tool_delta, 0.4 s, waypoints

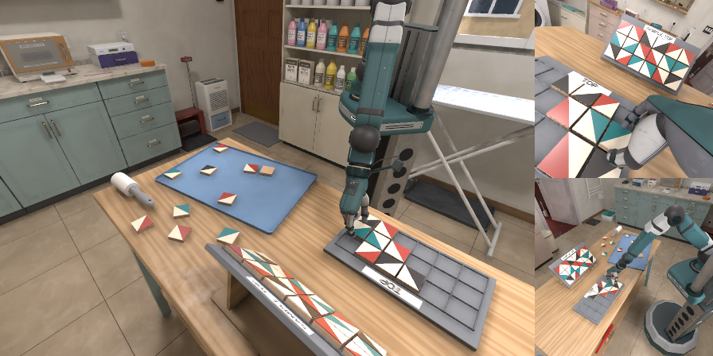R 246 516 496, 31 94 -11, -70 16 -69, 28, tips 14 18 124, 15 76 125, 6 45 63. Base. Camera 554, 0 58 82, 100 1 0

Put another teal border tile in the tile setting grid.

R501500498500500500510t500492500i500508500m500499505 B500500500
